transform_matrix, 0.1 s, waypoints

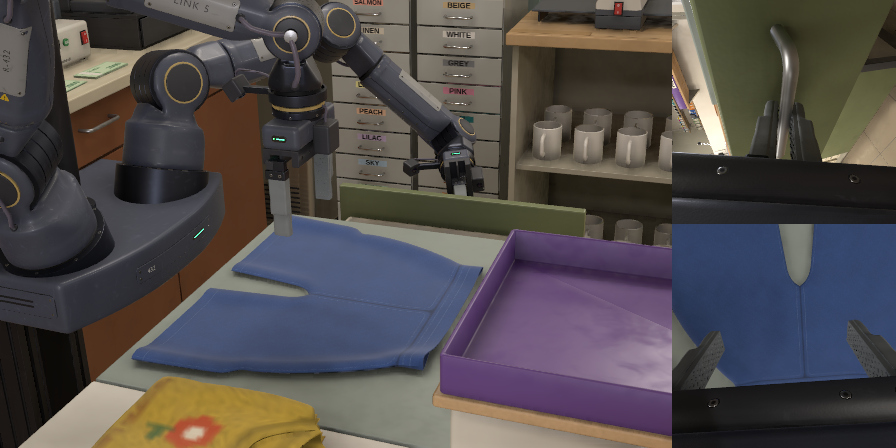R 484 -172 300, 0 0 -100, 0 100 0, 110. L 538 358 77, 34 -88 -32, 0 34 -94, 10. Base. Camera 969 -1169 760, -37 84 -40, 92 39 -4
right matrix: -1.000 -0.001 -0.002 0.484 -0.001 1.000 0.000 -0.172 0.002 0.000 -1.000 0.300; gripper: 0.110
left matrix: -0.939 -0.004 0.344 0.538 -0.325 0.339 -0.883 0.358 -0.113 -0.941 -0.320 0.077; gripper: 0.010
base: 0.000 0.000 0.000

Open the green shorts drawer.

right matrix: -1.000 0.000 -0.001 0.483 0.000 1.000 0.000 -0.172 0.001 0.000 -1.000 0.300
left matrix: -0.935 -0.003 0.354 0.538 -0.333 0.348 -0.876 0.369 -0.120 -0.937 -0.327 0.077; gripper: 0.000
base: 0.000 0.001 0.000
